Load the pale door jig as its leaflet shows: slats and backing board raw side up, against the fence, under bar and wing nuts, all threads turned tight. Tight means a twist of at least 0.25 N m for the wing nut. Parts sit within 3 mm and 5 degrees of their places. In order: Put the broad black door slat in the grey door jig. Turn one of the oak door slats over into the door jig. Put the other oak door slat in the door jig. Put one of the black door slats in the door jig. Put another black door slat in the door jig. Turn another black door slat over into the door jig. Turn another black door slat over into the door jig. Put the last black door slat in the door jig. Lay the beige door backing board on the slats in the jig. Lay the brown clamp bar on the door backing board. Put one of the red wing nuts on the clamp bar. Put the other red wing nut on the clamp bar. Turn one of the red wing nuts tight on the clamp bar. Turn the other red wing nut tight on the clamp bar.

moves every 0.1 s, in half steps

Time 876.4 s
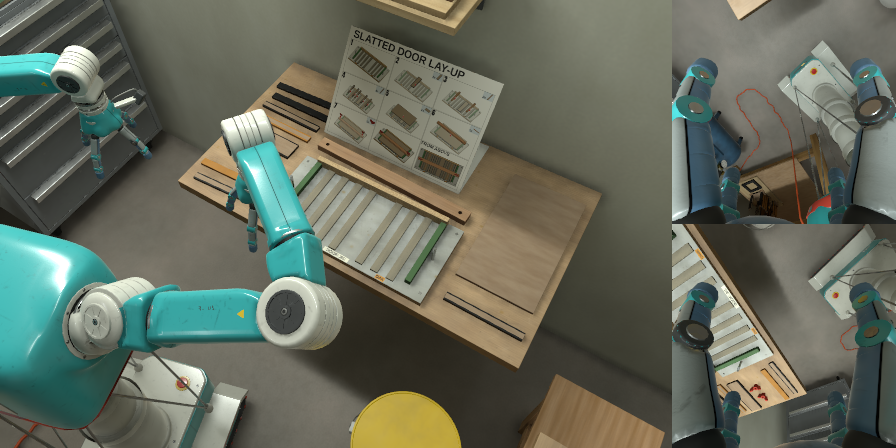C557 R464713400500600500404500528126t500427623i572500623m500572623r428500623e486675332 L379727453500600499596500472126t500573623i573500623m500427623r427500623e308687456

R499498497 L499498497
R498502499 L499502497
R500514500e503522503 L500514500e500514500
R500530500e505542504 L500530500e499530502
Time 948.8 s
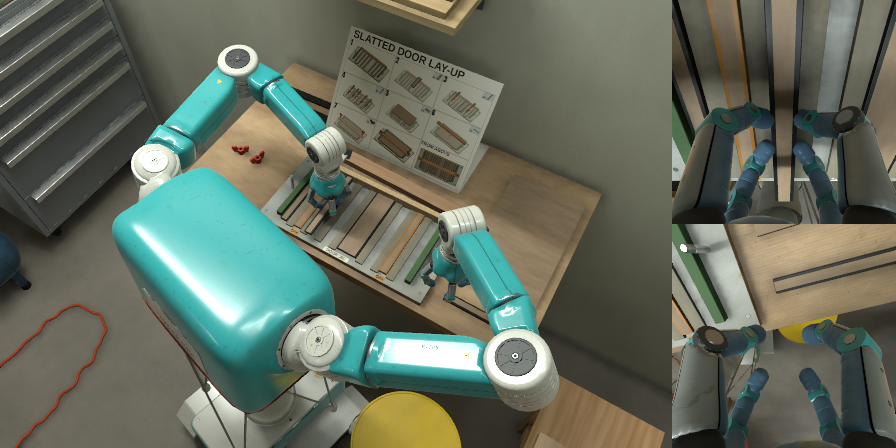C557 R553766390500600500496500400045t500471623i529500623m500529623r471500623e564699319 L491787456499600500598501520027t500520621i520500621m500480621r479500621e441724508

L503506503
L505512504
L504514506
L504514506
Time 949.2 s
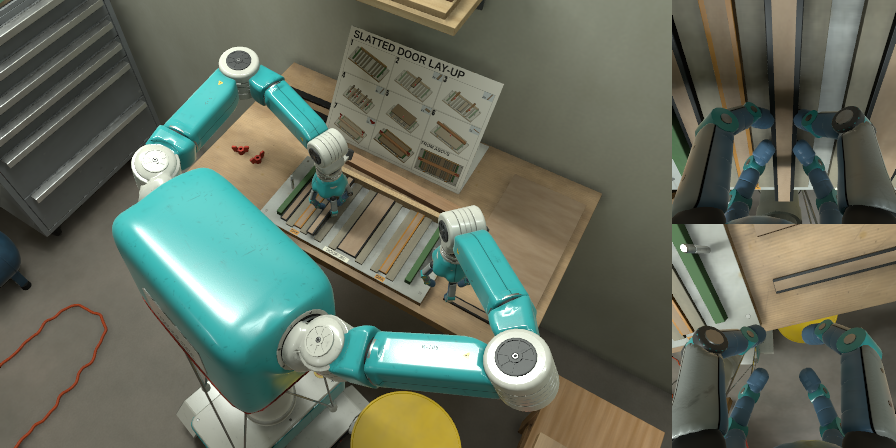C557 R553766390500600500496500400045t500471623i529500623m500529623r471500623e564699319 L492790457499600500598501520027t500520621i520500621m500480621r479500621e441726508

L502510505
L502506505
L504500506
L505498504
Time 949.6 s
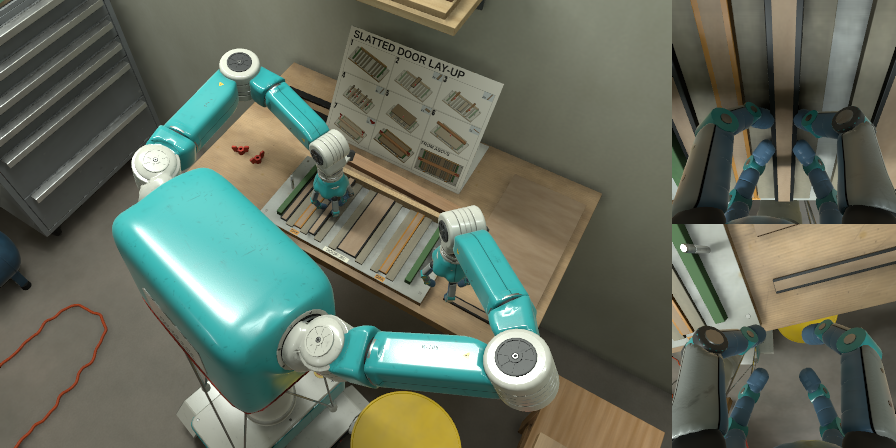C557 R553766390500600500496500400045t500471623i529500623m500529623r471500623e564699319 L493792459499600500598501520027t500520621i520500621m500480621r479500621e441727508

L503498503
hold
hold
Lt500487493i480500490m500521489r521500489
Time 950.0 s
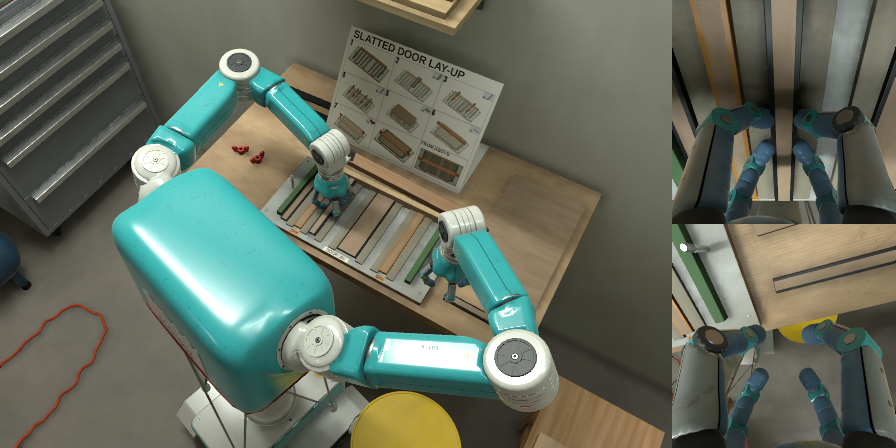C557 R553766390500600500496500400045t500471623i529500623m500529623r471500623e564699319 L493792459499600499598501520027t500520621i520500621m500480621r480500621e441727508

L500496504t500495498i493500497m500508497r507500497
Lt500501500i501500500m500499500r499500500
L500494504t500502500i502500500m500498500r498500500
Lt500503500i503500500m500497500r497500500
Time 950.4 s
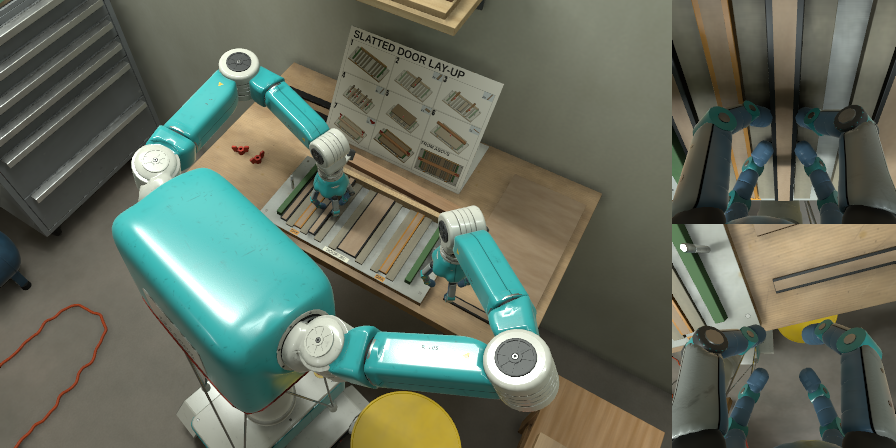C557 R553766390500600500496500400045t500471623i529500623m500529623r471500623e564699319 L493792459499600500598501520032t500523622i522500621m500477622r477500622e441727509

L501494503i503500500m500498500
L497494503t500502500m500498500
L493492506i502500500m500498500r499500500
L491490505t500503501i503500501m500497501r497500501
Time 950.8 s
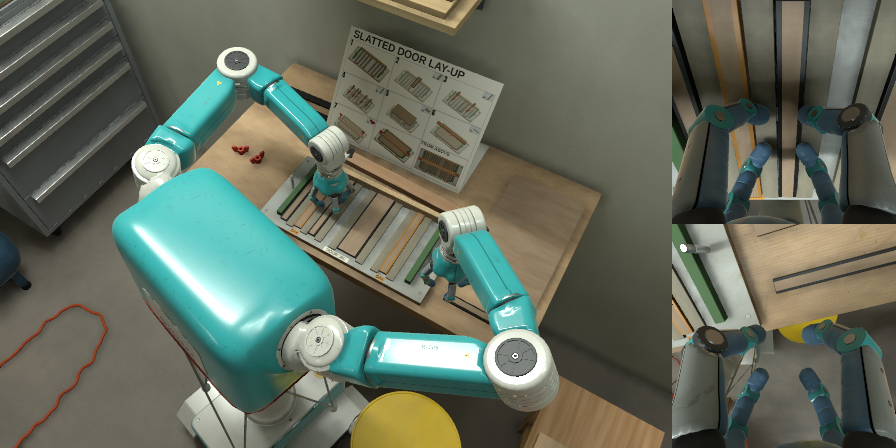C557 R553766390500600500496500400045t500471623i529500623m500529623r471500623e564699319 L492791460499600500598501520036t500525622i525500621m500475622r475500621e440726509

L492486503t500503501i504500501m500497501r496500501
L494470504500502500500t500503501m500497501
L493452510500506500500t500503501
L488442534500516500500i502500501r498500501
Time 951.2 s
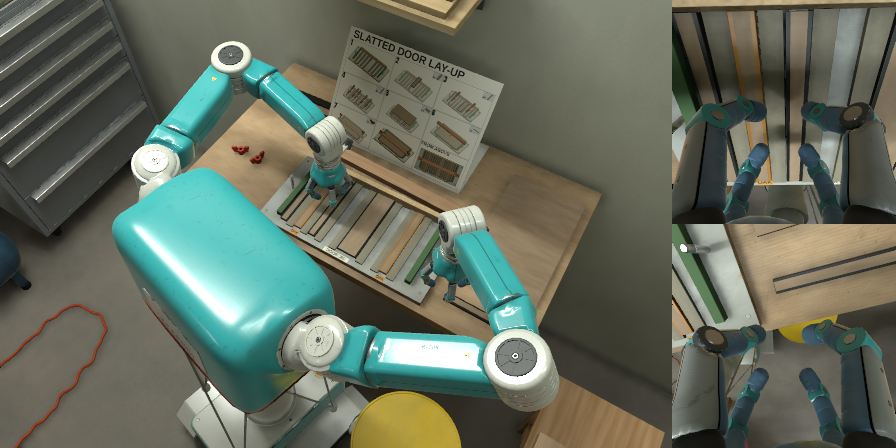C557 R553766390500600500496500400045t500471623i529500623m500529623r471500623e564699319 L491783463500600500599500517043t500529623i528500622m500472623r472500622e438723510

L479442560500528500500m500499501
L466454590500542500500m500499500
L459466611500552500500m500499500
L455474620502554501500
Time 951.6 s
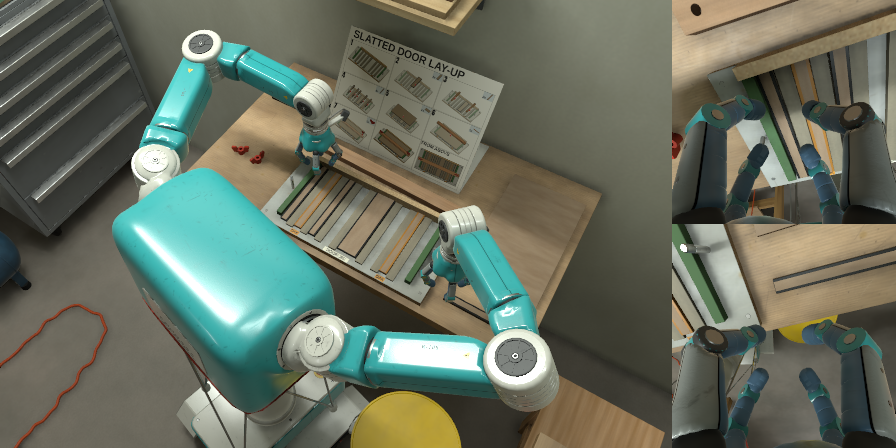C557 R553766390500600500496500400045t500471623i529500623m500529623r471500623e564699319 L485775480500600499599500490045t500529623i530500623m500471623r471500623e422719516

L455480620502556501500
L456490618500558500500
L457500621500558500500e432504506
L457506623502556501500e438500502
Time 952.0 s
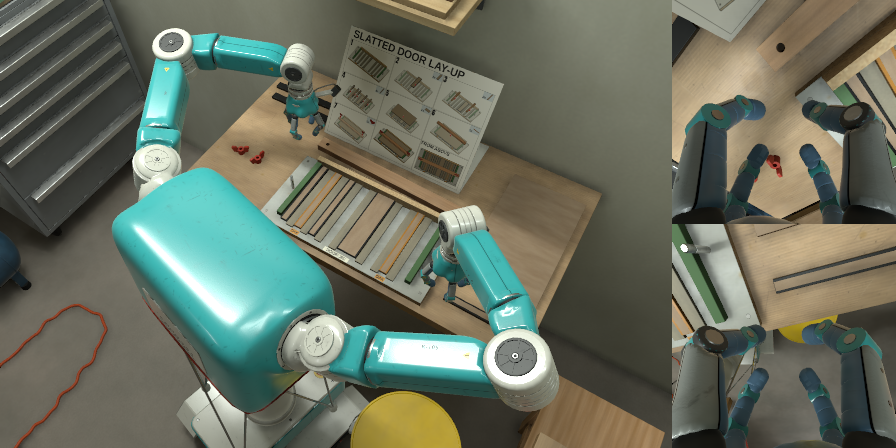C557 R553765390500600500496500400045t500471623i529500623m500529623r471500623e564698319 L474774511500600499584500445045t500529623i530500623m500471623r470500623e404720518

L455510620502556501500
L456510618500558500500
L457510623500558500500
L457510623501558498500
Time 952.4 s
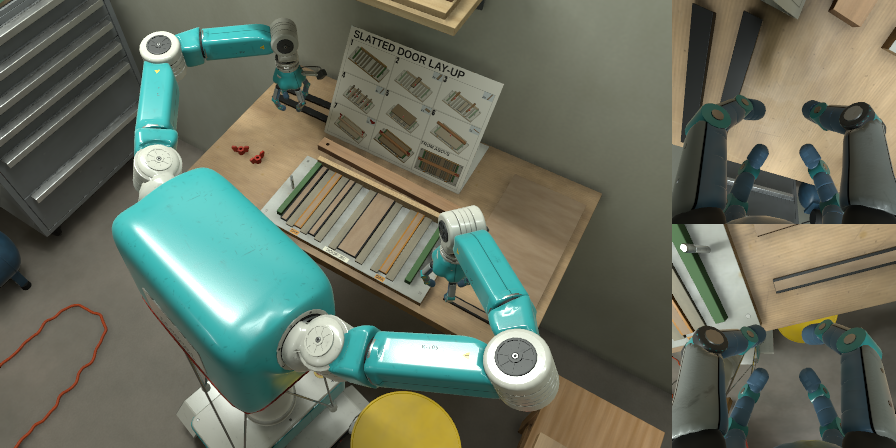C557 R553766390500600500496500400045t500471623i529500623m500529623r471500623e564698319 L465777537500600499554499416045t500529623i530500623m500471623r470500623e396721519

L457510616503556499500
L463514604502550501500
L470520581502540501500
L481520550502526501500
